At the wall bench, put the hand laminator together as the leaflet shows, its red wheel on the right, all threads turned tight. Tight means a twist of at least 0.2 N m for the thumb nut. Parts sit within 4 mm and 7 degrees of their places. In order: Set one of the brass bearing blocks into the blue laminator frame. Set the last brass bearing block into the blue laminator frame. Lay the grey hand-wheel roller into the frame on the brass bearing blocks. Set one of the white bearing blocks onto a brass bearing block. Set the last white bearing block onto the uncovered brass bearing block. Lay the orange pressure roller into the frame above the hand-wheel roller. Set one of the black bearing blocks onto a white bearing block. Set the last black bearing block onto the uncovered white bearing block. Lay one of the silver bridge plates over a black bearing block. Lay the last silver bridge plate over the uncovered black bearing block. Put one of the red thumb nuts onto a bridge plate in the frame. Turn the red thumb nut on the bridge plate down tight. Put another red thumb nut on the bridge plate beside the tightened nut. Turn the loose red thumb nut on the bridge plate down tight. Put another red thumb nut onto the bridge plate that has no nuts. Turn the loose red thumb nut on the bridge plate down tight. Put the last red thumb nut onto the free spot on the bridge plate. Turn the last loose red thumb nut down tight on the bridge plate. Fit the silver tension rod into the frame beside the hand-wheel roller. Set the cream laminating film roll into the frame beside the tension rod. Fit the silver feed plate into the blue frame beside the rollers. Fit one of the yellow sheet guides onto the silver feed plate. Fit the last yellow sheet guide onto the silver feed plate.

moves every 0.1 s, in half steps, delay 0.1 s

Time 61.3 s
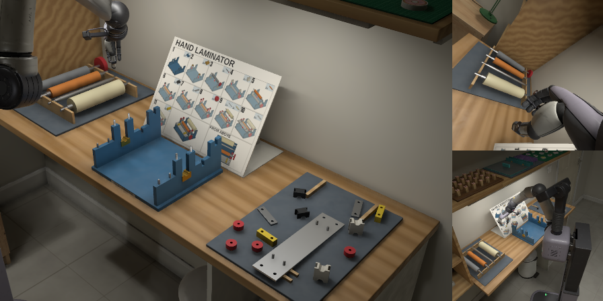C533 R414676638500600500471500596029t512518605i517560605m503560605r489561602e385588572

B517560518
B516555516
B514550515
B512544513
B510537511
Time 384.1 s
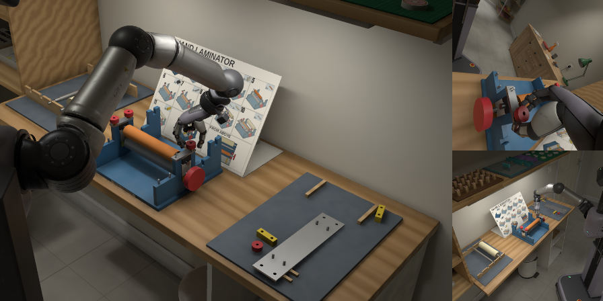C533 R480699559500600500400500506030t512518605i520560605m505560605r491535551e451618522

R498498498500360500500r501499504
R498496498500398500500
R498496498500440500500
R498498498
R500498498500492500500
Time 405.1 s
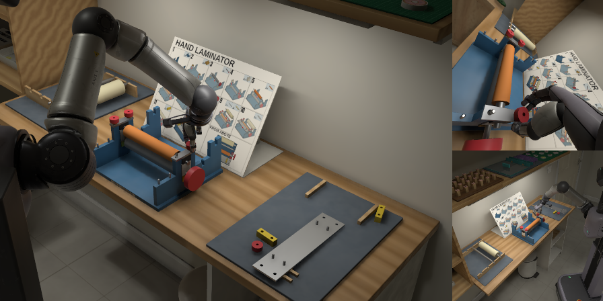C533 R480699559501600500469500595031t513517605i520561606m505561605r491535551e434608520

R500498496500356502500r500499503
R498498496500356502500
R498498496500356500500r500500501
R498498496500356500500
R500498498498366500500
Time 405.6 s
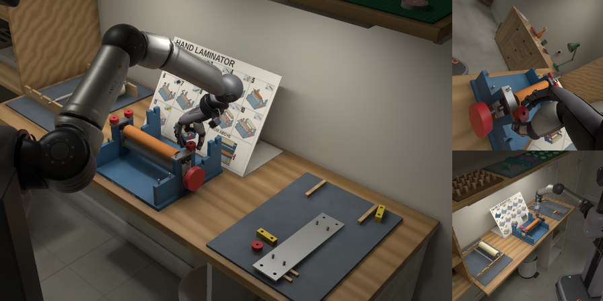C533 R480699559500600500404500527030t513518605i520560606m505560605r491534555e447618524

R498498498498404500500
hold
R498498498500478500500
hold
hold
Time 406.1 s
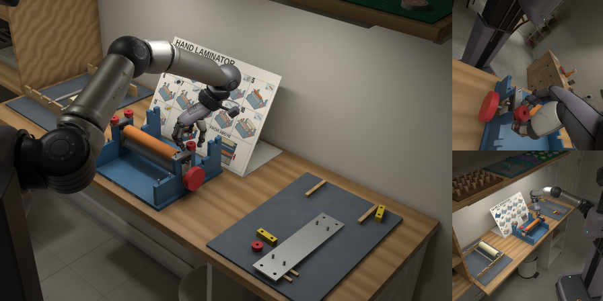C533 R480699559500600500403500476030t513518605i520560606m505560605r492534555e449626527

hold
R498498498500502500500t500506500i500493500m500495500
hold
Rt500506500i500493500m500495500
R498498498500504500500t500501500i499498500m500494500
R498498498500506500500t501510497i499493498m500496498
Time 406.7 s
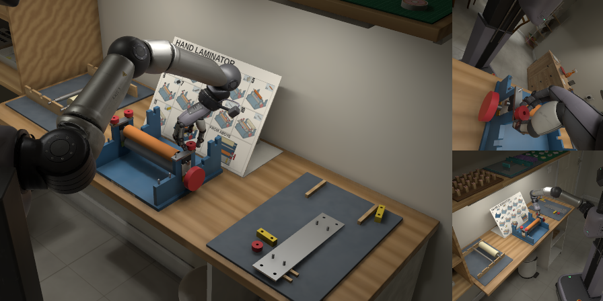C533 R480699559500600500403500476023t513521605i521556606m505557606r492534555e449626527

R500498498500508500500t502525491i498486495m500490495r500500498
R500498498500516500500t505537482i497480492m499484492
R500498498500526500500t505538480i497479491m499483491r500500497
R498496498502546500500t506538480i496478491
R496496498502568500500m500482491r500500498
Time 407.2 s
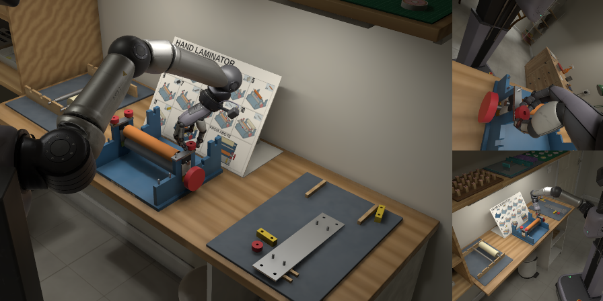C533 R481699559500600499401500483018t512524604i522555606m505555605r492534553e449625527

R496496498500598500500t506535482i494480492m499483492r500500498
R496496498500616500500t507533484i496481492m499485493r500500498e482446477
R498496498500596500500t507530486i496484493m498487494r500500498
Rt507527489i495486495m500488495r500500498
Rt507525490i495487495m500489495r500501498
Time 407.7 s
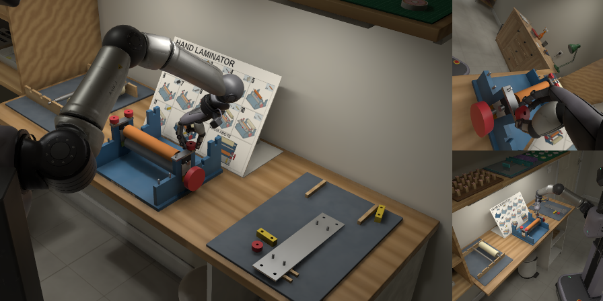C533 R480699559500600500409500541017t510524604i523553605m505555605r492534550e447617524

Rt507524491m500490496
Rr500501499
Rr500501499
Rt506527489i497485494m499489495
Rt506529488i497484494m499488495r500501499
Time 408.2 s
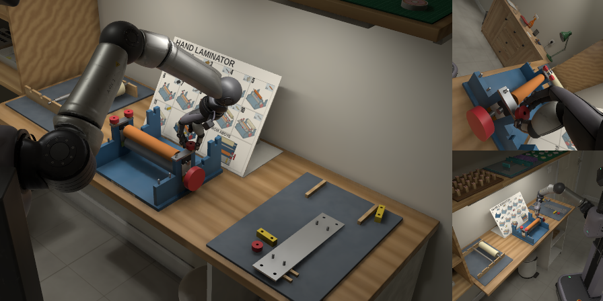C533 R480699559500600500414500551019t512523604i520555606m505555605r492535548e446616523

R498496500500508500500t507530486i497482493m500487494
R498496500500518500500t507532485i497481493m500486494
R498496500500548498500t506533485
R496496500500584498500t505533484
R496496500500616498500i498480492
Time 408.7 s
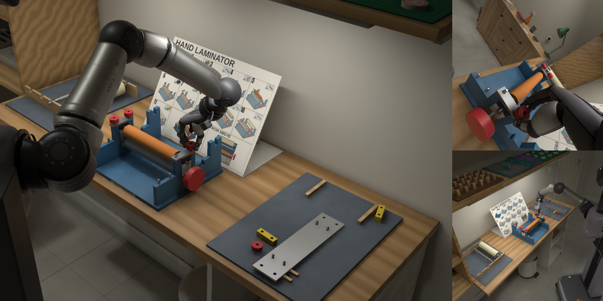C533 R481699559500600500418500558018t514524604i519555606m504554605r492536547e445615523

R498496500500632500500
R498496500500630500500t505532485i498481493m501488494
R498496500500616500500t507531486i497483494
R500496500500598498500
R502496500502578498500t511529488i498486495m499488495
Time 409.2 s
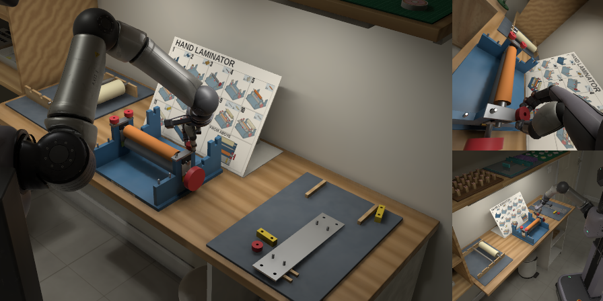C533 R480699559499600500482500598018t508523604i520553605m505555605r492536547e433608521

R502496498502558498500t513528489i498487495m499488495
Rt514527489m499489495
Rt515525490i497488495
Rt515524491i497489496
Rt516524491
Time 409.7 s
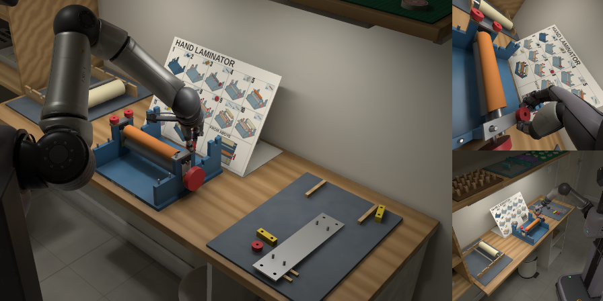C533 R480699559500600500519500598017t506524604i521552605m505555605r492536547e425607520

Rt516525490
Ri496488495
R502496500500510500500
R500496500500524500500t515527489i496487495m499488495
R502496500500528500500t515529488i497485495m499487495
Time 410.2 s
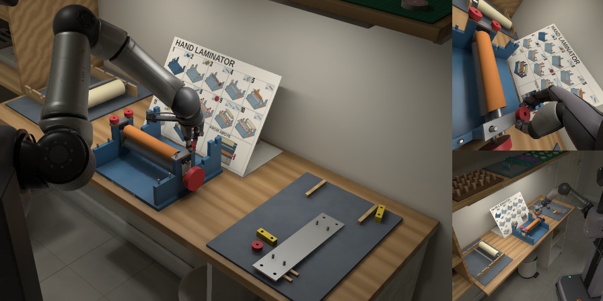C533 R480699559500600500520500598018t509523604i521553605m505555605r492536547e425607520

R502496500500524498500t515530486i497485494m499486494
hold
Rt515530487
Rm500487494
hold
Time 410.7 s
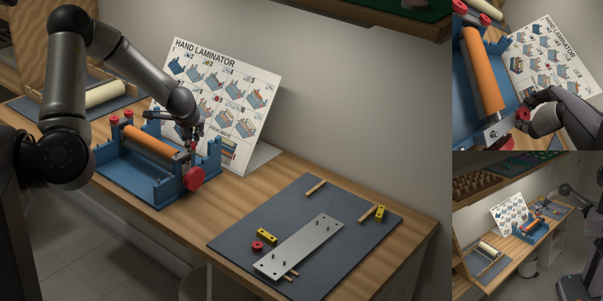C533 R480699559500600500531500595018t509523604i521553605m505555605r492536547e422607520

hold
R502496498500502500500t509515496i498493498m499493498
Rt499500500i500499500m499500500
Rt500499500i500502500m499501500
R502498498t501498500i500503500m500503500
Rt502497500i500504500m500504500
Rt502493500i499507500m500506500r500499502
Rt502495500m500503500r500498505
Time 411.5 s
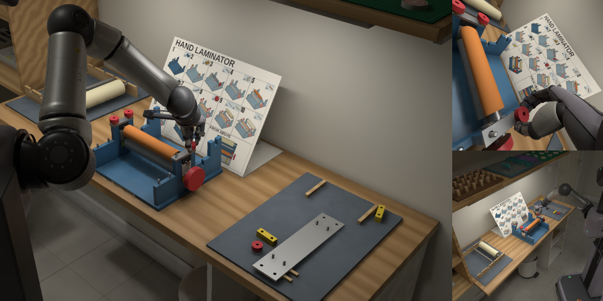C533 R481699559500600500532500595025t509520604i521556606m505558605r492536547e422607520

Rt502498500i499504500r500498506
Rt502500500r500499505
Rt502501500m501500500r500500504
hold
R498496500
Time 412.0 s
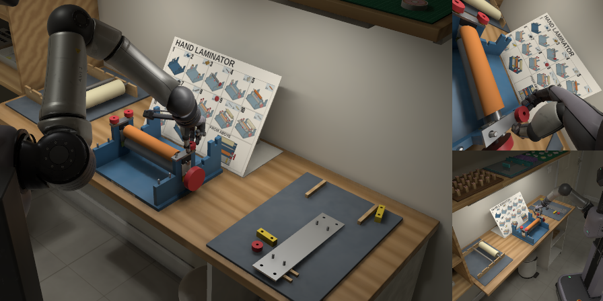C533 R480699559500600500533500595033t512516604i520562606m505561605r492534554e422607520

hold
hold
hold
hold
R498476498
R500454494
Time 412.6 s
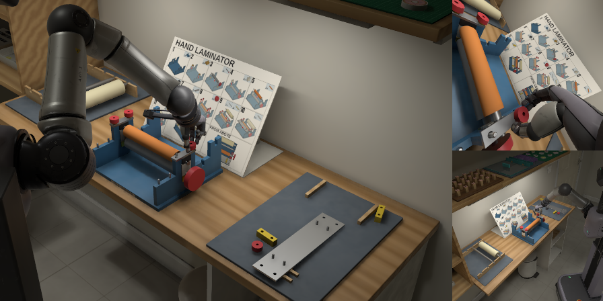C533 R481699559500600500532500595033t513517604i520562606m506561605r492534555e422607520

R509424481500496500500
R523410460500492500500
R545432428500484500500
R563470401500478500500
R575508382500474500500
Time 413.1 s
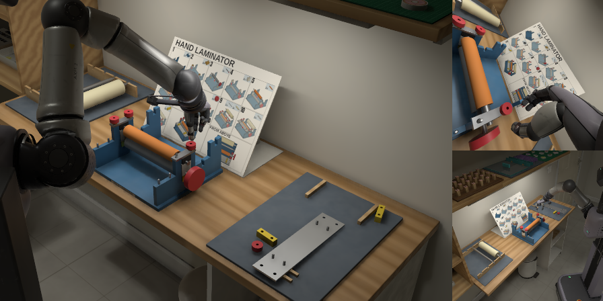C533 R485686553500600500528500596033t513517604i520562606m506561605r492534555e422600513

R580528373500472500500
R582534373500472500500
R580538371498472500500
R580538371498472500500e627520462
R580538371498472500500
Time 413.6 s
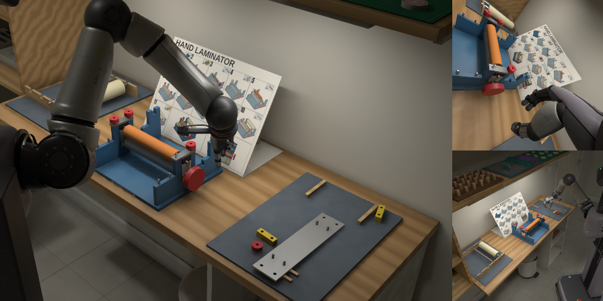C533 R500691529500600500509500600033t513517604i520562606m506561605r492534555e444598507

R582538371500472500500
R580540373500472500500
R573548382500474500500
R564556397500478498500
R546568422500484498500
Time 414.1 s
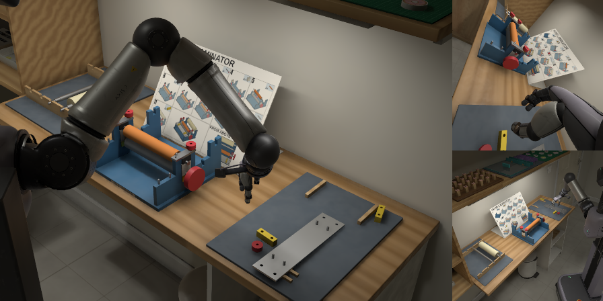C533 R516700504499600500491500600033t513517604i520562606m506561605r492534555e467605499

R532574447498488498500e567556465
R516572471
R507564487
R500544496
hold
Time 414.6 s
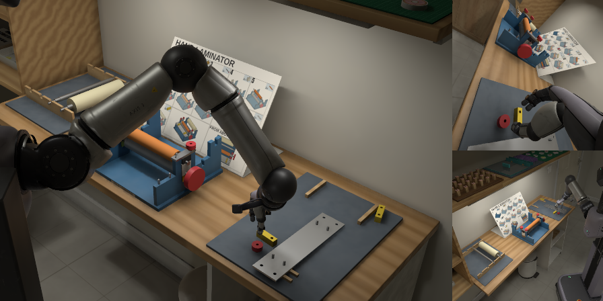C533 R522713496500600500484500599033t513517604i520562606m506561605r492534555e480615492

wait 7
R498498502
hold
hold
R500516500502500500500t500497500i500503500m500503500
R502532498
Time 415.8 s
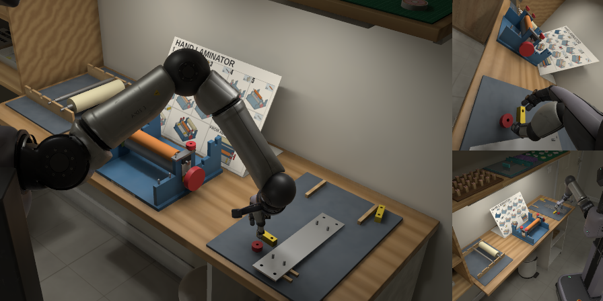C533 R522715496500600500484500599033t513517604i520562606m506561605r492534555e482617492

R502550498
R502554498
R500554498
R498548500
R498532500
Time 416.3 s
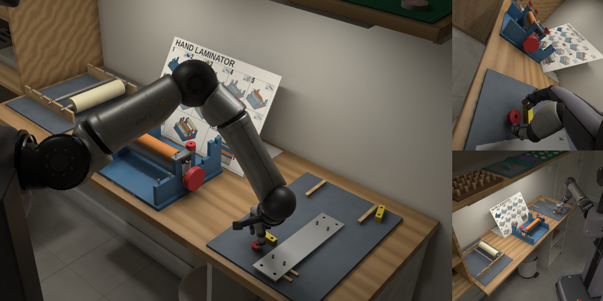C533 R522724496500600501484499599038t512514604i520565606m506564605r492534555e486623490

hold
R498506500
hold
hold
hold
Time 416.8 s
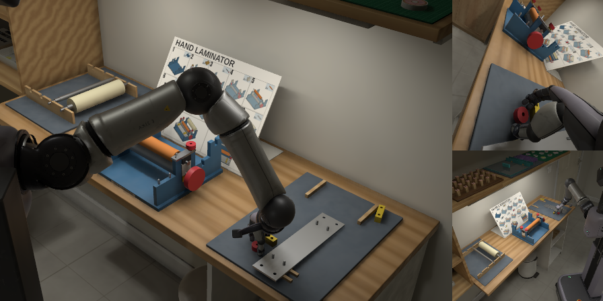C533 R522728495500600500484500599038t512514604i520565606m506564605r492534555e487625489

R498498500t500505500i500495500m500496500
Rt500506500i500494500m500495500
Ri500494500m500495500
Rt500505500i500494500m500495500
Rt500504500i500495500m500495500
Rt500504500
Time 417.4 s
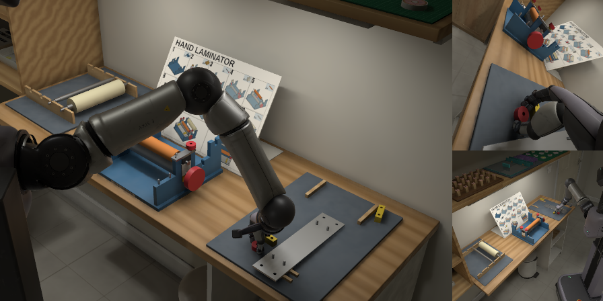C533 R522728495500600500484500599026t513520604i520558606m506559605r492534555e487625489

Rt501506499i499495499m500497499
Rt502521493i498489496m499492496r500500498
Rt503530488i498484494m499487494
Rt503525490i498487495m499490495r500500498
Rt502523492i498486496r500500498
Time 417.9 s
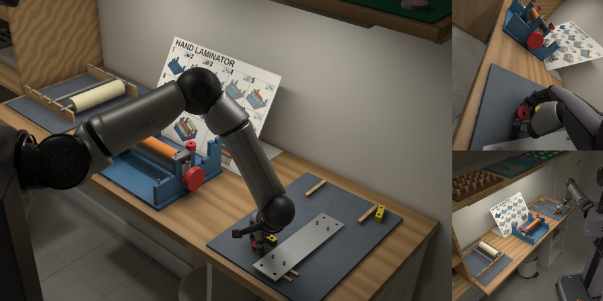C533 R522728495500600500484500599019t513523604i520555605m505555604r492534554e487625489

Rt502520493i498487496m500490497r500500498
Rt502518494i498488496m500492497r500500498
Rt502516495i499490497m500493498r500500498
Rt501513497i499491498m500495499r500500498
R498494500t501510497i499493498m501496499r500500498
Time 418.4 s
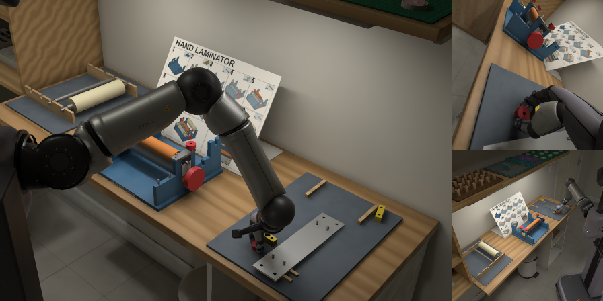C533 R522728495500600500484500599019t513523604i520555605m505555605r492534551e487625489

R498476500t501509498m501497499r500500498
R498450498t500507498i499495498r500501498e484470505
R499412490500492500500t500507499i499495499m500498500e471452510
R500382476500480500500t501508498m500498499e465444511
R502366452500460500500t501512497i499493498m499496498r500501499e468452506
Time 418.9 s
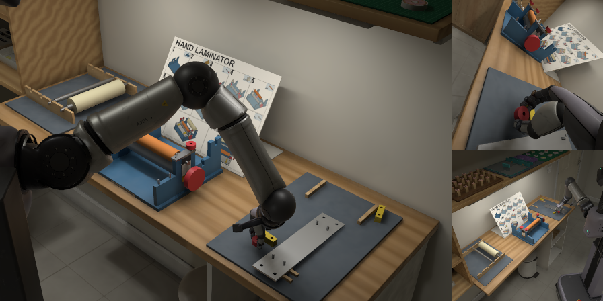C533 R522722495500600501484499599021t512522604i521555605m506555605r492535548e485622490

R505364429500442500500t502511497e480466496
R505370411498428502500m500496499e493480485
R506380401498424502500t502512497i498493498m500496499
R505400411498432502500t501514496i498492498m500495499
R503422432498446500500t501515496
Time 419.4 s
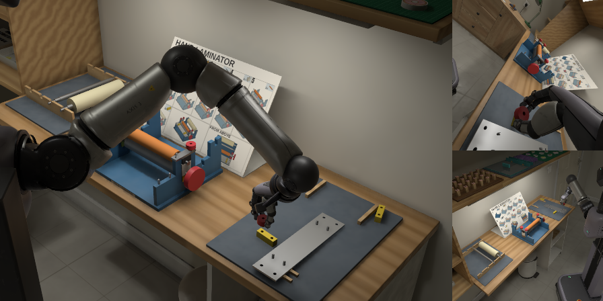C533 R523697482500600501450500587020t513522604i521555605m505555605r492536547e481614489

R501452458498466500500t501514496
hold
Rt501512497
Rt501511497
Ri499492498m500496498
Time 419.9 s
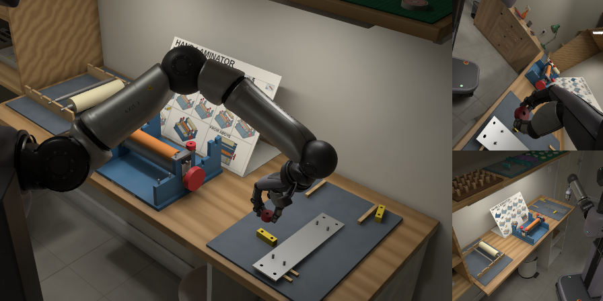C533 R524687473500600500431500572020t512523604i520555605m505555605r492536547e481614487

hold
Rt501510497i499493498
Rt501511497 B505503500
B513508500
Rt502514497i498492498m500495499 B522514500
